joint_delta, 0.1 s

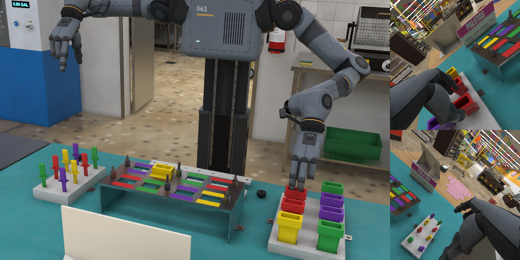R joints -33 83 35 134 70 -64 35, 463 -392 370, 0 0 -100, 100 0 0, 71, tips 17 -13 122, 29 105 124, 6 44 75, -13 40 67. L joints -1 57 -25 114 27 -52 38, 521 311 123, 0 0 -100, -100 8 0, 45, tips 17 -16 123, 26 -77 124, 6 -77 124, -13 -40 67. Torso joints 840. Base. Camera 1538 260 622, -91 -22 -35, -25 97 4

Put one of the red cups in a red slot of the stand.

R500500500500500500500501t500500500i500500500m500500500r500500500 L498489494492479504506499t500500500i500499500r500500500 B500500500
